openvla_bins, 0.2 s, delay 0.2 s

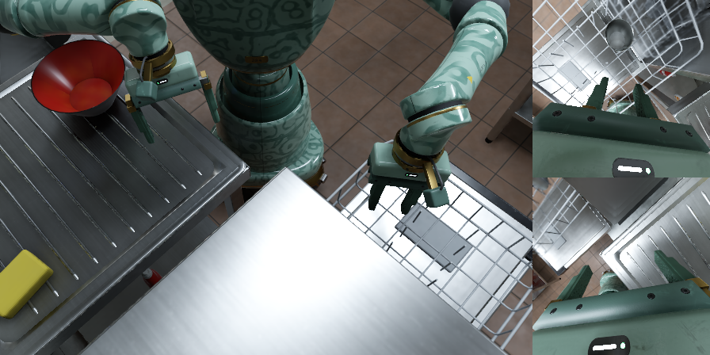R -149 -93 783, 19 68 71, -95 31 -5, 110. L 208 45 746, -7 63 78, -99 -12 1, 45. Camera 833, -3 -45 -89

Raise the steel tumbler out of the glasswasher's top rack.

149 128 128 116 127 117 255 138 158 129 120 127 133 71
